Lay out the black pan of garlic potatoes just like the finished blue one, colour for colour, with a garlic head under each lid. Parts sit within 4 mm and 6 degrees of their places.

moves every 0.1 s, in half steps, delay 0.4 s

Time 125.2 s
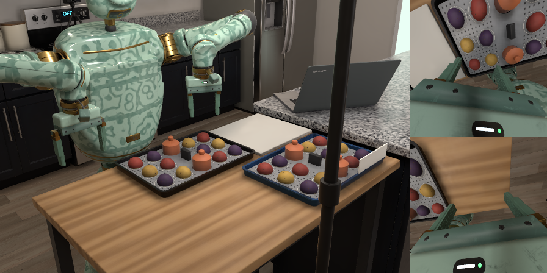C523 R415616497500600500429500430110e343552502 L499616575500600500402500482075e534551639

L526504515
hold
hold
hold
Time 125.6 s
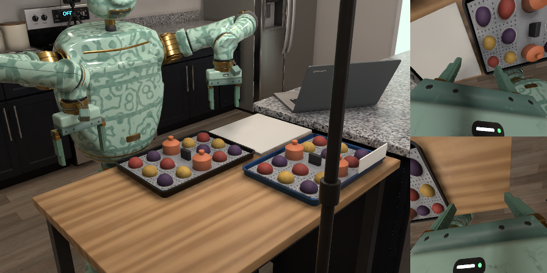C523 R415616497500600500429500430110e343552502 L513614582500600500402500481075e536554652

hold
hold
hold
hold
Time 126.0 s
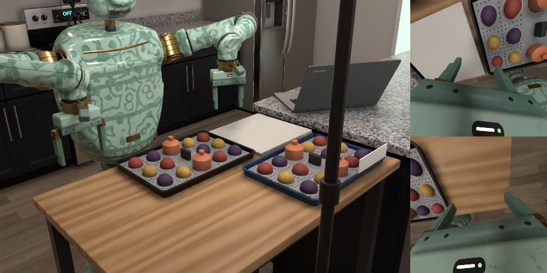C523 R415616497500600500429500430110e343552502 L515615583500600500402500481075e536554652

hold
hold
hold
hold
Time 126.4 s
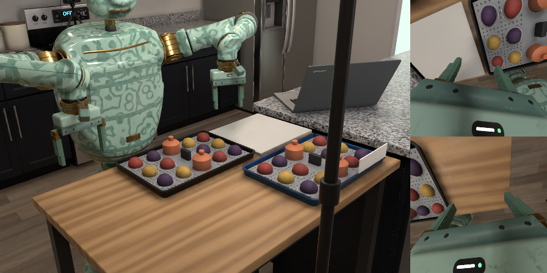C523 R415616497500600500429500430110e343552502 L515615583500600500402500481075e536554652

hold
hold
hold
hold
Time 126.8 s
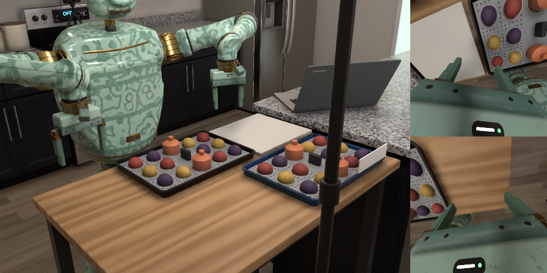C523 R415616497500600500429500430110e343552502 L515615583500600500402500481075e536554652

done
